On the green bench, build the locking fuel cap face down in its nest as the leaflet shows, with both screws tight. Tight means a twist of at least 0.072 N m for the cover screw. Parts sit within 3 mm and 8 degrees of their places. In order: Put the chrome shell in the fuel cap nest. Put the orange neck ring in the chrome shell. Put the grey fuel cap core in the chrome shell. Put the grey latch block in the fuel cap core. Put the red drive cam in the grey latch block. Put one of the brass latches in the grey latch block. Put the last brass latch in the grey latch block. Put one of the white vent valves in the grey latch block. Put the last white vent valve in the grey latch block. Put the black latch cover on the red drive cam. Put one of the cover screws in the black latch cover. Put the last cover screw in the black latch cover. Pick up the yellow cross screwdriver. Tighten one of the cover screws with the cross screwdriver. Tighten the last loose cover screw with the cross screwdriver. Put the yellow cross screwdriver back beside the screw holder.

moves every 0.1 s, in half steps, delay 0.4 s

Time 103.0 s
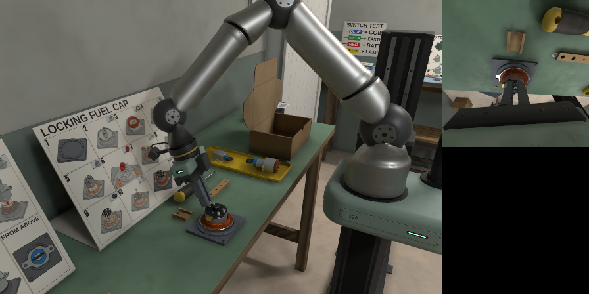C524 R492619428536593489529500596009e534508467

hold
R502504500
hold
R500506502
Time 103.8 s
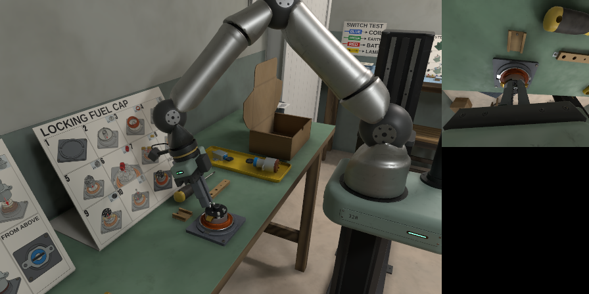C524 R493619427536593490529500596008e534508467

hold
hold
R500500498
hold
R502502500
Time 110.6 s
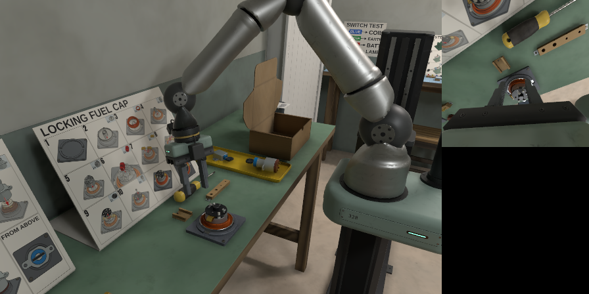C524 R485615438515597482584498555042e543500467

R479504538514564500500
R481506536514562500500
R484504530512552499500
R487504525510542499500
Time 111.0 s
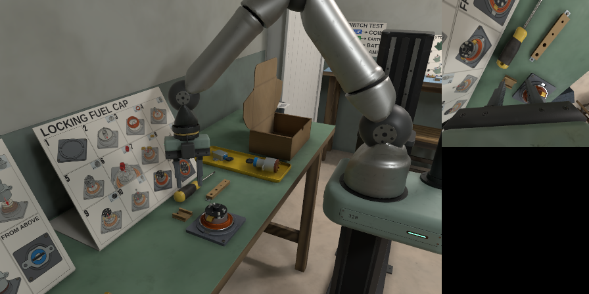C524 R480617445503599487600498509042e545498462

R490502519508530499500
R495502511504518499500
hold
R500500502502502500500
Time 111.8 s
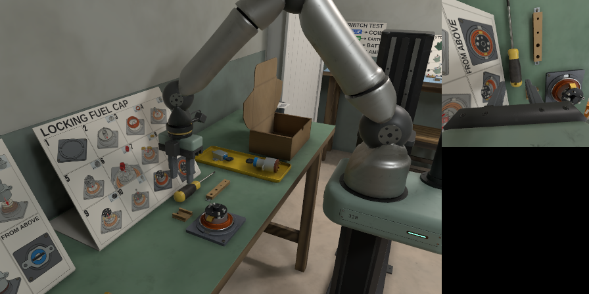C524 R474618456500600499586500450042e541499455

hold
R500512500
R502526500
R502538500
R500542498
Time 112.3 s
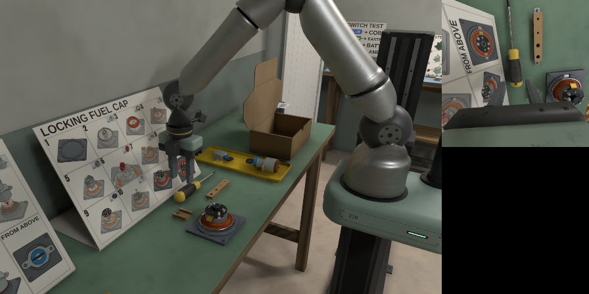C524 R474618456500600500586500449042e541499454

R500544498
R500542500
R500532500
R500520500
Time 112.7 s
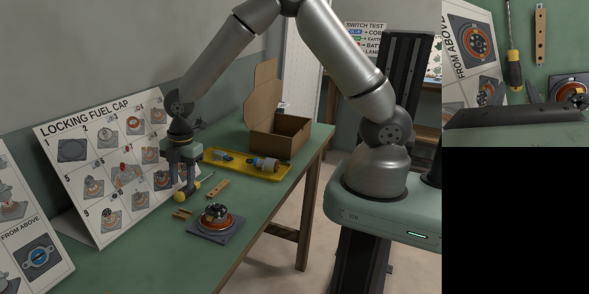C524 R474624456500600500586500449042e539501454

R500508500
hold
hold
R500500500500500500460
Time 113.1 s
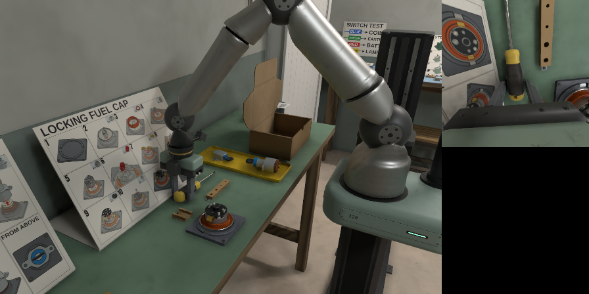C524 R474632456500600500586500449042e534505455

R500500500500500500460
R500500502500500500468
hold
R500500500
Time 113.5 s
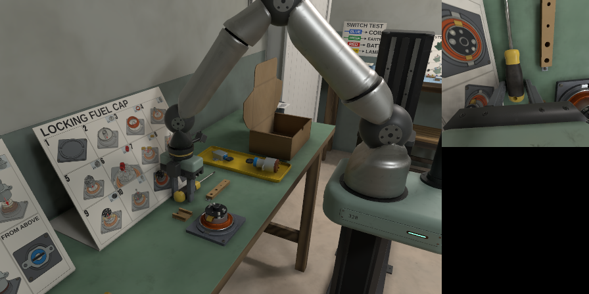C524 R474633456500600500586500449042e533505455

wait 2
R500486500
R500468500
R500450496498500502500
R499440488496500501500
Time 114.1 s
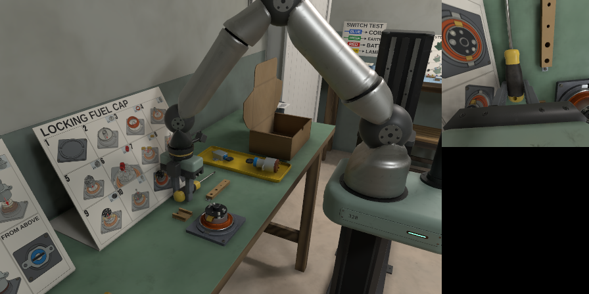C524 R474633456500600500586500449032e533506455

R497444463491500505500
R494452437483498510500
R492460416476498513500
R490462404472500515500
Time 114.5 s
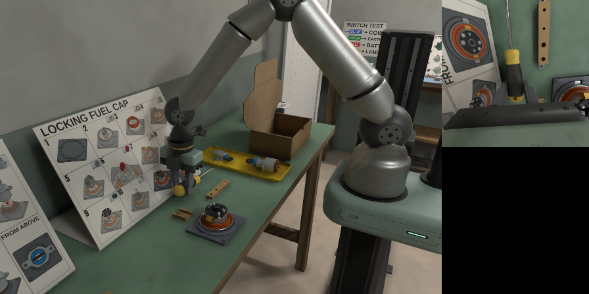C524 R474628456500600500586500449032e537502455

R489462396470500516500
R491462394470500516500
R491460396470500516500
R491460396470500516500
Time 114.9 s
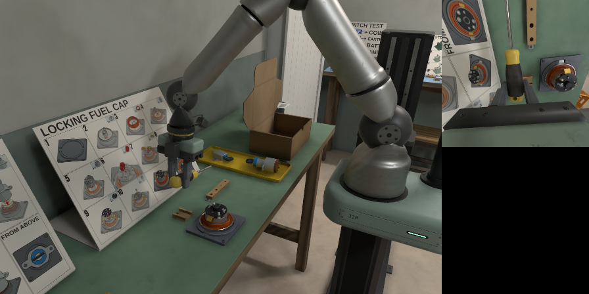C524 R473616443493599488587500450032e544497455

R491460396469500518500
R491460396469498518500
R490466402472498517500
R491470412474500515500
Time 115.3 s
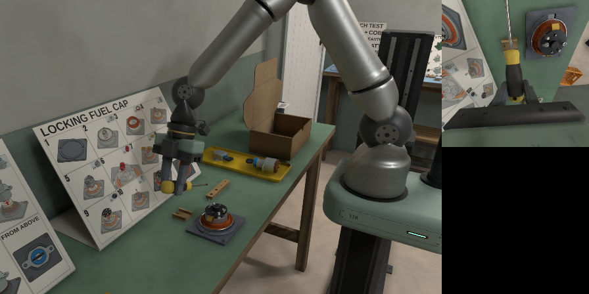C524 R471607420481592466587500450032e549494457

R494482431478500511500
R496494453485500508500
R497508475
R499518492
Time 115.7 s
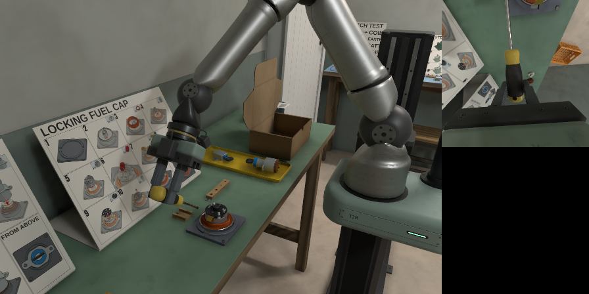C524 R469599398470580447587500451032e549495462

R502524500498500500500
R503522504
R505514509
R507508511
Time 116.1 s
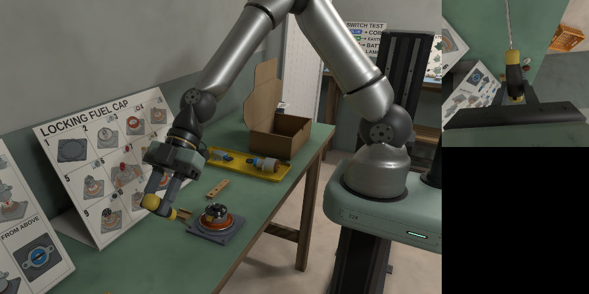C524 R468597387465571439587500450032e544500467

hold
hold
hold
hold
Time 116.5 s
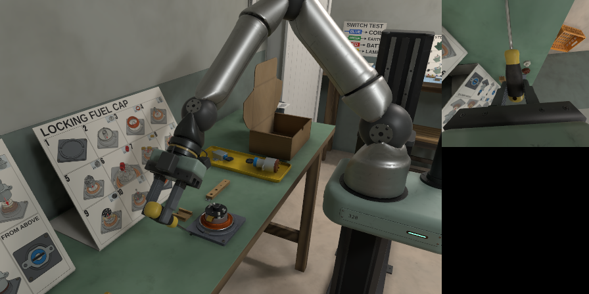C524 R468601387465571438587500451032e541503471

R505496507506500497500
R508490515515500492500
R513484524520500488500
R515480528522500489500
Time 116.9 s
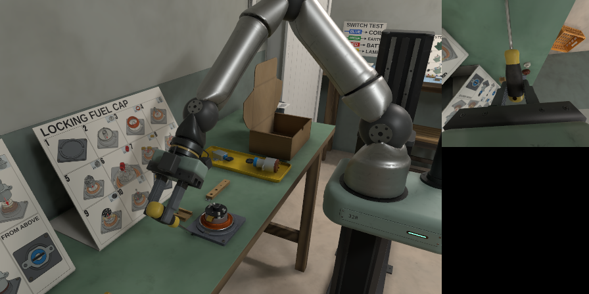C524 R469602388465571438587500450032e541504472

R516480532526500487500
R518480532528498485500
R522482537528500483500
R523484541528500483500
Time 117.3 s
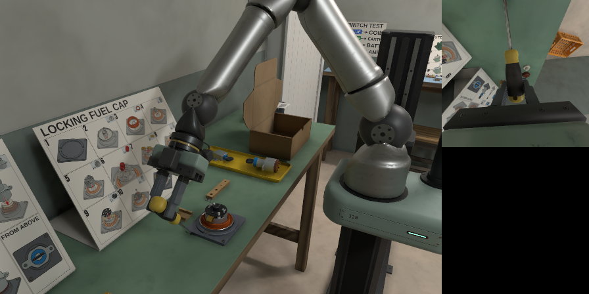C524 R471600391469577444587499450032e546497463

R525486543532500482500
R523488543534500482500
R523490543532500482500
R523492541530500484500
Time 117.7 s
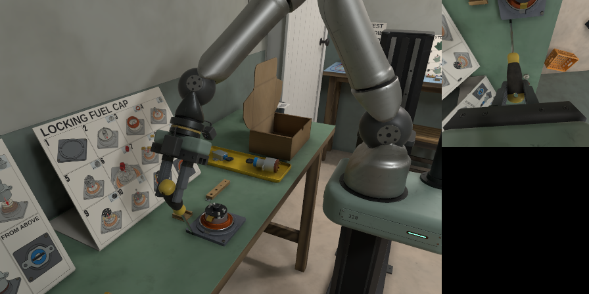C524 R474596398477588459587500451031e555489449

R522494537530500484500
R520496535528500485500
R518498531524500487500
R515500526519500490500
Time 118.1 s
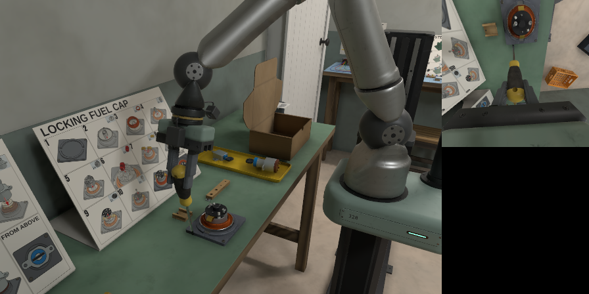C524 R479593405487596476587500451031e559487443

R508500515513500494500
hold
R499500496
R497500492
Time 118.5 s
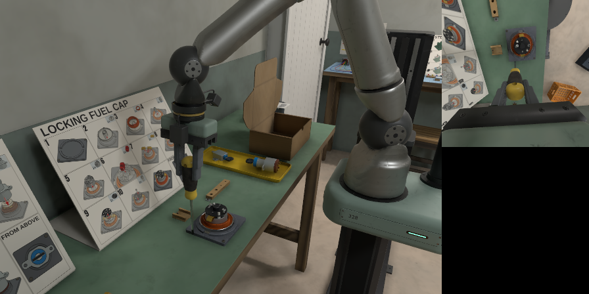C524 R483592413497600494587500451032e559487440

R497504492
R499508496498500500500
R498508498
R498506498498500502500
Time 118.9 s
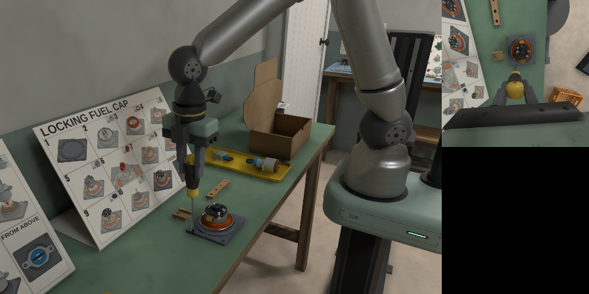C524 R484592415500600501587500450031e558488439

R500504498
hold
hold
R498492498
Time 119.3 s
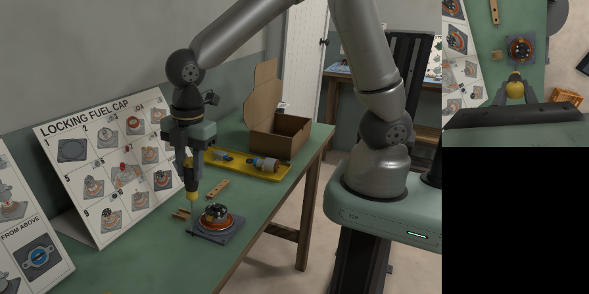C524 R484593414501600501587500450031e557488439

R498476498
R500450500
R500434500
R500436500
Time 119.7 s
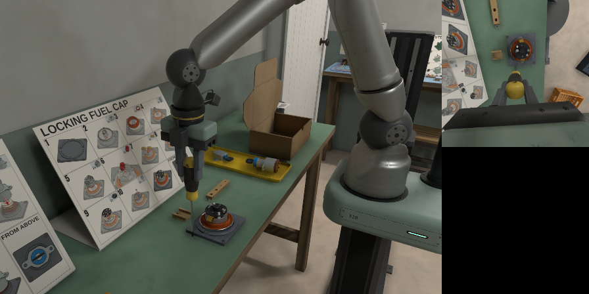C524 R484593414500600501587500450031e557488439

R500446500
R500462500
R500478500
R500490500
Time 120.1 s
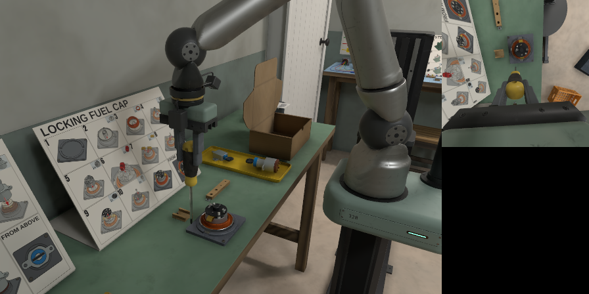C524 R484584414500600501587500450031e562486439

hold
hold
hold
hold
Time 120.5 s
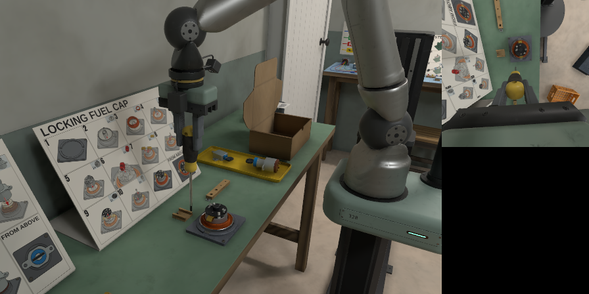C524 R484575414500600500587500450031e565485439

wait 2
R500490504
R501484512502500498500
R500494534509500495500
R499512560515500492500
R502526585522500487500e474510513
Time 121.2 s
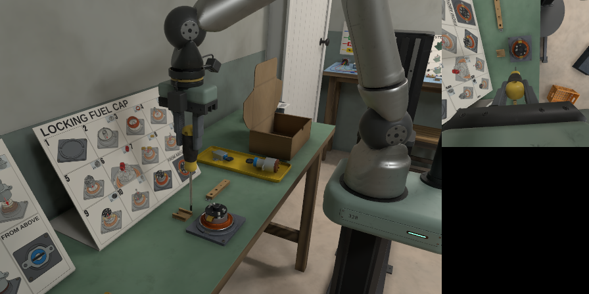C524 R484575414500600501587500450031e565485439

R502532599526500485500
R501536605526502485500
R503536605528502485500
R503536607528500483500
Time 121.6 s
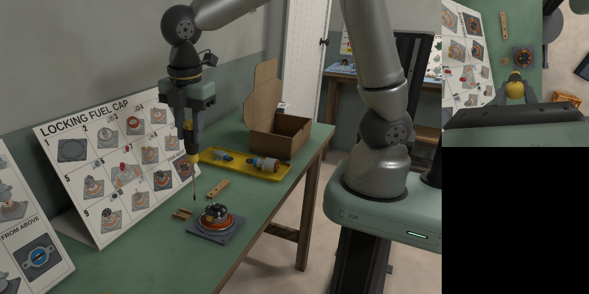C524 R484575424505600509587500451031e564485440

R501534605528500483500
R500534601526500485500
R500532595526500487500
R501532577522500489500
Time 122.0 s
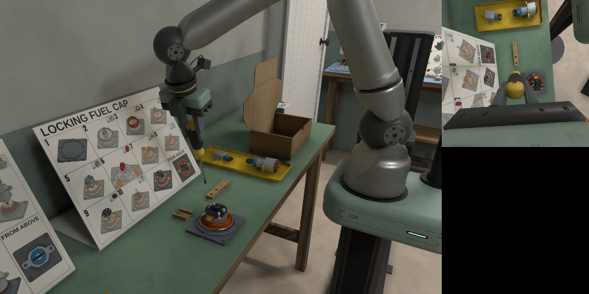C524 R485583447516594528586500450031e557488442

R502532551513500492500
R501536526506500497500
R501538508
R500532500
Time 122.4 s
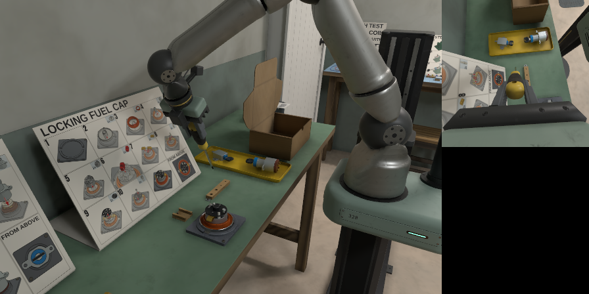C524 R485590469527585546586500450031e548493444

R500520498
R500510498
R500504500
R500502500500500500500
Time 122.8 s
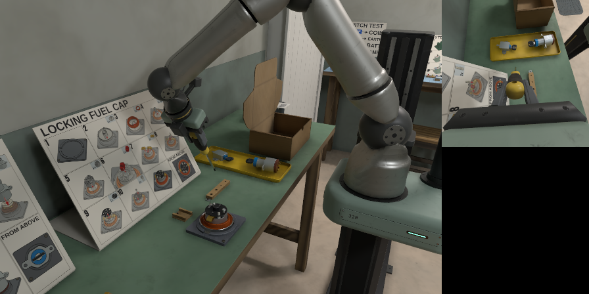C524 R485598474529582549586500450031e542497445

hold
R500502500
R500504500
R500508500
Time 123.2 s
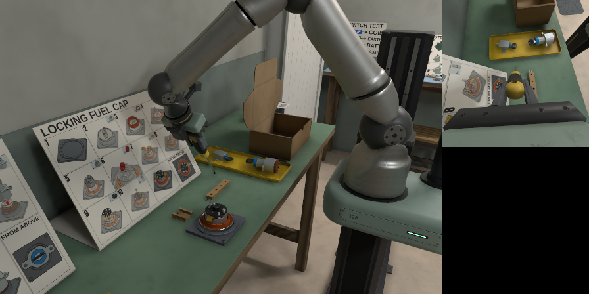C524 R485600474529582550586500450031e541498444

R497512496498500502500
R492518487494500503500
R485532476485500508500
R480542465478500513500e496504520
R478548463474500517500
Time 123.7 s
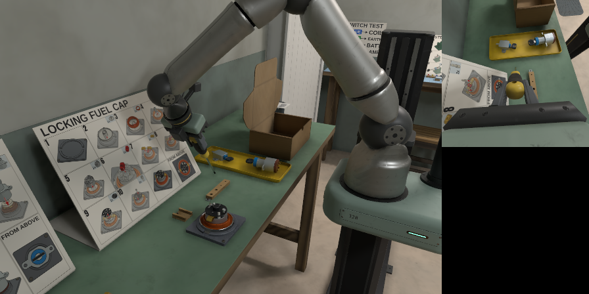C524 R485600473529581551586500450031e540499444

R478554463469500518500
R480558463468500518500
R480558465466500518500
R484560470466500518500
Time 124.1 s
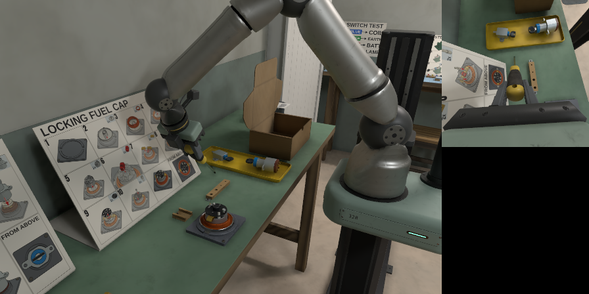C524 R482605468526586545586500449031e538500445

R485560474468500518500
R488558480470500518500
R490550485472500517500
R493538489478500513500
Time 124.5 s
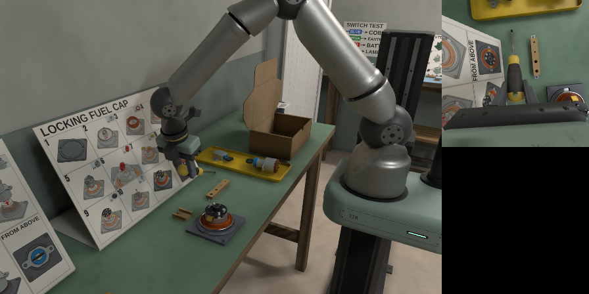C524 R477618460514596524586500450031e537502450

R497526492485500508500
R499518496
R500512498
hold
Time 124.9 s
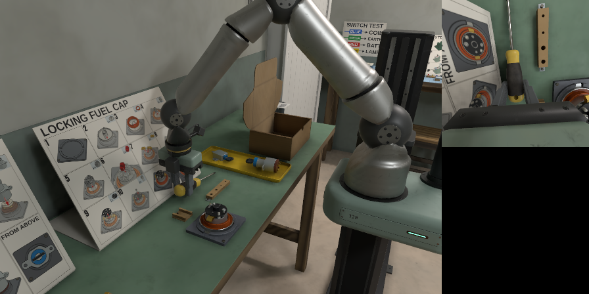C524 R475630456503600505586500450032e535505457

hold
R500506500
hold
R500508500498500502511
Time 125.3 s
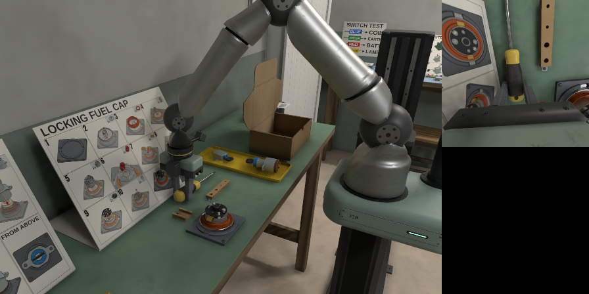C524 R474632456501600501586500450031e534506460

hold
R500500500
R500484500
R500468500
R500452498500502500500
R503442494498506502500
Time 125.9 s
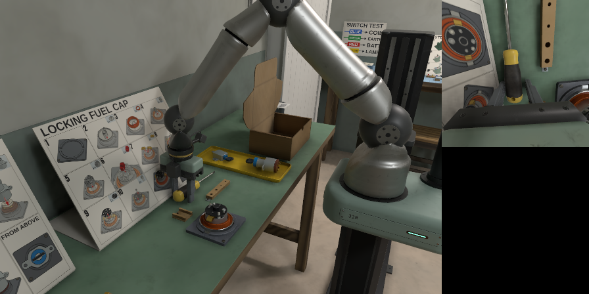C524 R474633456500600501587500450042e534506460

R510450483498518504500
R520466470498532504500
R530478453496548503500
R535484446493558505475
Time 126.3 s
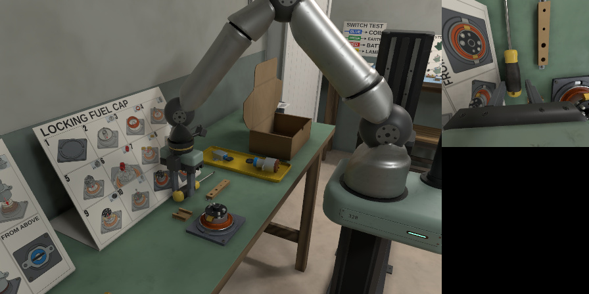C524 R475627456500600500586500449042e537503460

R537488442493562507500
R537488442495562507500
R539490444495562507500
R537492446495558507500
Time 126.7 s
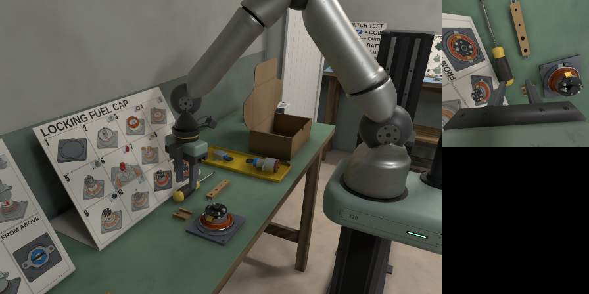C524 R477619451497600499576501435042e545496455

R532494454497550506500
R525498463500540504500
R517500476500528504500
R510500487500518502500
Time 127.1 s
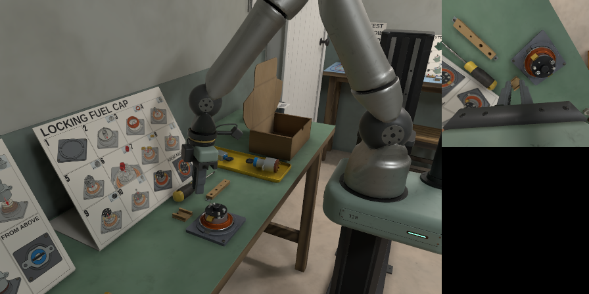C524 R487616436489599497532501405017e553490445

R505500495
R500500498
hold
hold
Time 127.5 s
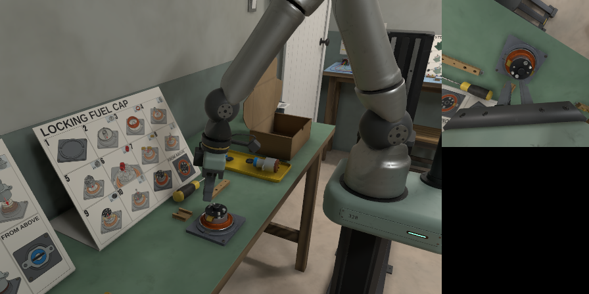C524 R492615428485599500501500400017e559488437

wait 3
R500508500
R500514500
R498518500
R498518500
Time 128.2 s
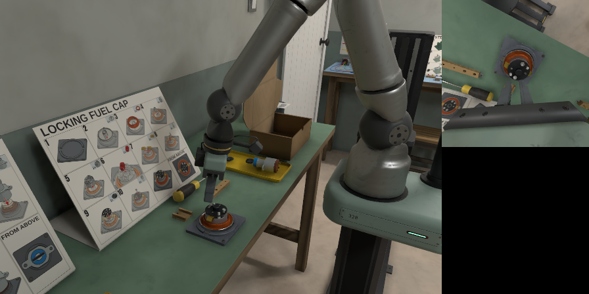C524 R493615427485599500498500400017e559487437

R500516500
R500512500
hold
hold
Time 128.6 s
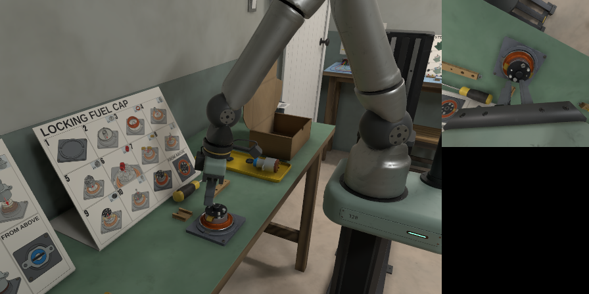C524 R493617427485599500498500400017e557488436

R500500500500500502497
hold
R502500500500500500497
hold
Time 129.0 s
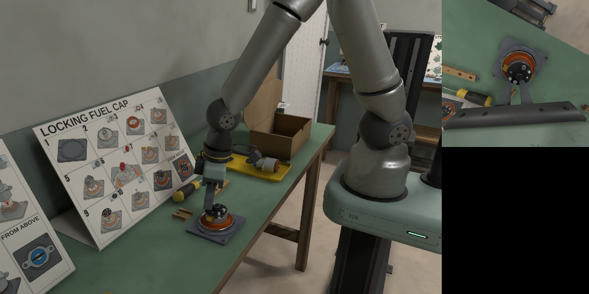C524 R493620427485599500498500400017e555489436

R500500498500500500497
hold
R500500500
hold
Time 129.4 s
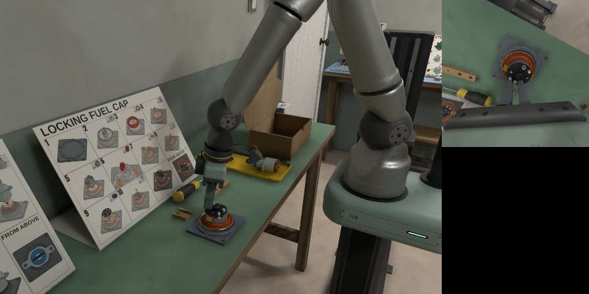C524 R493620428484599500498500400011e555489436

hold
R500500500499500488500
R500500500499500476500
R498500500499500472500e466518514
R498500500499500472500
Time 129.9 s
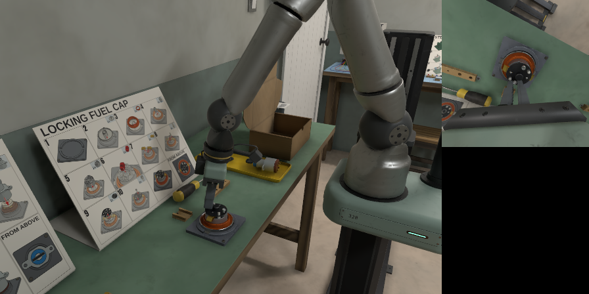C524 R493620427484599500498500400008e555489436

R498500502499500472500
R498500500499500472500
R500500500499500472500
R498502500499500474500
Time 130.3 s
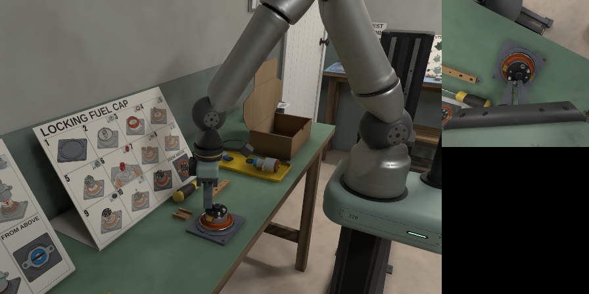C524 R493620427501600500498500400008e551492437

R498502498500500484500
R500502498
R504502499
hold
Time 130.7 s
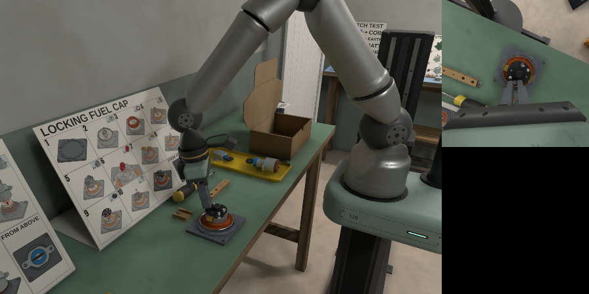C524 R493620427520598500498500400008e543497438

R502502500
R502502502
hold
R500502502
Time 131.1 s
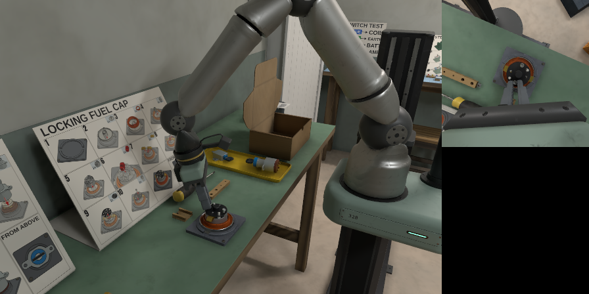C524 R493620427527596500498500400008e540499438

R498500502
R496500501
R498502500
R498502498
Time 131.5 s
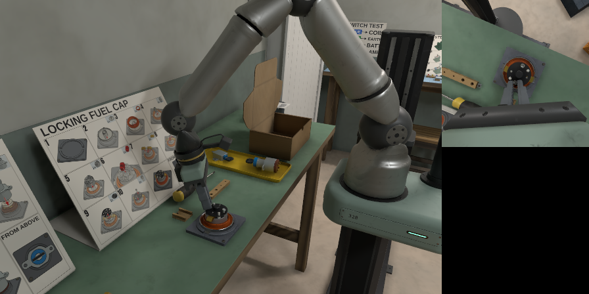C524 R493621427527596500498500400008e540499438

hold
R500502498
hold
hold
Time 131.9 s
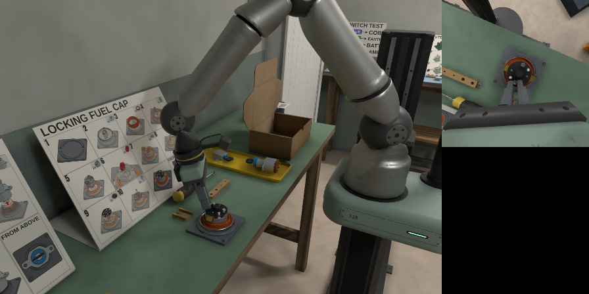C524 R492621428527596500498500400008e539500438

R502502500
hold
hold
R500500500500500498506
hold
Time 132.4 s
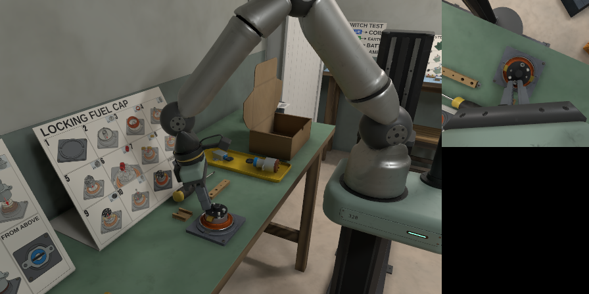C524 R492621427527596500498500400008e539500438

hold
hold
R500494500
R500482500
R500474500
